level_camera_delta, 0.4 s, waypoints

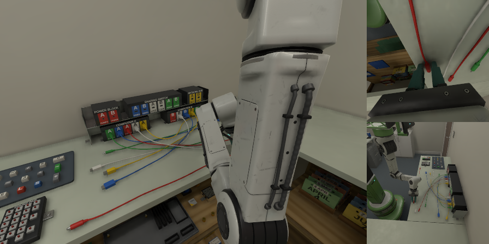R 215 403 555, 36 91 22, -51 0 86, 22. Base. Camera 419, -1 45 89, 100 3 0

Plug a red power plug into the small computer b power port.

R499499500500500501478 B500500500
